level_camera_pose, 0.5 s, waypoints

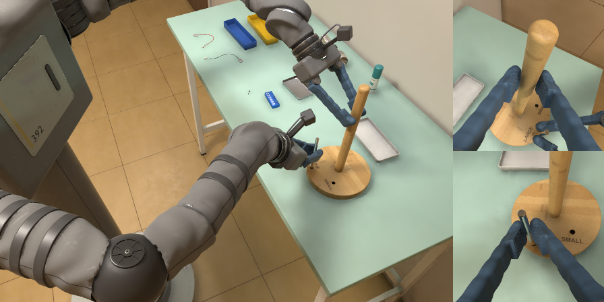R 179 692 558, 62 66 43, 57 0 -82, 6. L 247 567 558, 55 60 -58, -73 1 -69, 21. Camera 777, -4 77 64, 100 5 0
R545673390562566543557500418006 L562642389555560442427501431021

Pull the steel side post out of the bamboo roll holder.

R545673390562566543557500418000 L562645390554562443427500431000
